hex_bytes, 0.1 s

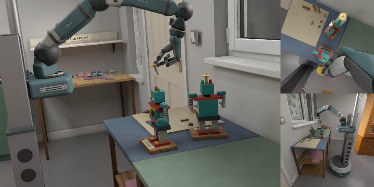R 64 183 1369, -84 53 9, 53 85 0, 0, tips 15 36 125, 17 52 126, 6 44 65. Base. Camera 557, -2 22 98, 100 8 0

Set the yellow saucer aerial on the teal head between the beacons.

7F386782B8B985283CFED800800800800800800800800800800800800
